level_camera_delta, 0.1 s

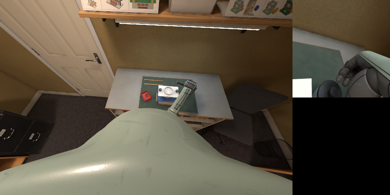R 378 796 500, -1 100 -1, 69 1 72, 36, tips 19 28 148, 31 83 150, 8 84 149, -13 49 80. Camera 915, 0 88 47, 100 0 0

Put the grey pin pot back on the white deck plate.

R499507501501499500501t500500500i500500500m500500500r500500500
